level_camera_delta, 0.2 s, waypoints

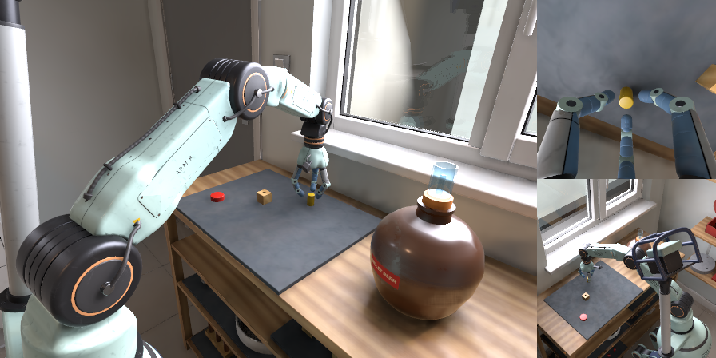R 132 438 867, 0 100 0, -65 0 76, 40, tips 0 -28 146, 25 14 146, -24 14 146. Base. Camera 497, 0 42 91, 100 0 0

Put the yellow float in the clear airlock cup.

R499507501500500500493t500504500i497498500m504498500 B500500500
